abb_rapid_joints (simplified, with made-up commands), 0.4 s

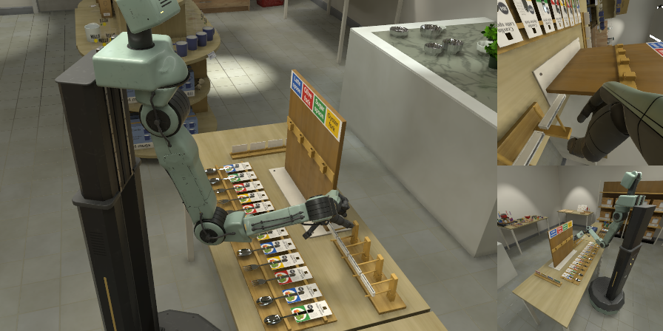R joints 0 12 104 52 -87 -116, 624 179 148, 68 29 -67, -37 93 2, 21, tips 19 28 149, 20 84 150, 8 52 90, -14 49 80. Torso joints 671. Base. Camera 495 -1131 1201, -13 82 -55, 98 17 2
MoveAbsJ [-0.4,12.2,104.1,52.3,-86.7,-116.4], v10, fine, tool0;
g_MoveTo 20.6;
Set_thumb [19.2,28.4,149.0];
Set_index [20.1,83.7,150.3];
Set_middle [7.9,52.5,89.7];
Set_ring [-13.5,48.6,79.6];
Set_torso [671.2];
Set_base [0.0,0.0,0.0];

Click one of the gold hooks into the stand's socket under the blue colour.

MoveAbsJ [-1.8,13.7,98.9,52.7,-85.5,-121.7], v80, fine, tool0;
Set_thumb [19.1,28.1,148.4];
Set_index [20.0,83.8,150.4];
Set_middle [7.9,52.4,89.8];
Set_ring [-13.5,48.5,79.7];
Set_base [0.1,0.0,0.0];
